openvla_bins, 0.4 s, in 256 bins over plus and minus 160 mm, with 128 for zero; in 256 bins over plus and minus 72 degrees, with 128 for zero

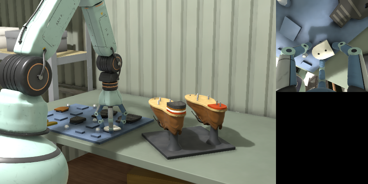R -103 134 1575, 1 97 23, 89 10 -45, 63, tips 0 -40 147, 34 20 146, -34 20 147. Base. Camera 1295, -1 -97 -23

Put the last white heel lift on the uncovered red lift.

128 128 128 128 128 128 70 128 134 127 123 125 128 132 126 127 128 128 128
